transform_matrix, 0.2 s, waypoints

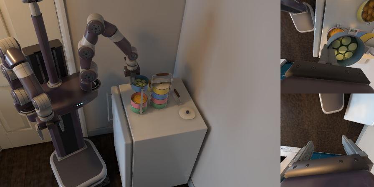R 321 -137 283, 0 0 -100, 0 100 0, 94. L 172 425 256, 0 0 -100, 32 95 0, 4. Base. Camera 1173 -200 1303, -59 41 -70, 54 84 4
right matrix: -1.000 0.000 -0.001 0.321 0.000 1.000 -0.001 -0.137 0.001 -0.001 -1.000 0.283; gripper: 0.094
left matrix: -0.946 0.323 0.001 0.172 0.323 0.946 -0.002 0.425 -0.002 -0.001 -1.000 0.256; gripper: 0.004
base: 0.000 0.000 0.000

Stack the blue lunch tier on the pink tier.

right matrix: -1.000 0.000 -0.001 0.321 0.000 1.000 0.000 -0.137 0.001 0.000 -1.000 0.283
left matrix: -0.946 0.323 0.003 0.171 0.323 0.946 0.002 0.425 -0.002 0.003 -1.000 0.246; gripper: 0.000
